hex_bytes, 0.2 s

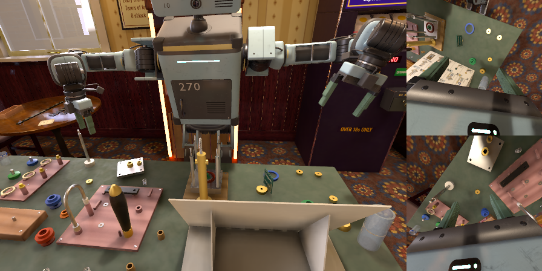R -467 351 757, -1 100 0, 78 1 -63, 70. L 410 259 632, -33 94 4, 94 33 -2, 110. Base. Camera 1346, -2 47 88, 100 5 0

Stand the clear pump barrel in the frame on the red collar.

8008008008008008005CA7AA82282C8967FE805000800800800
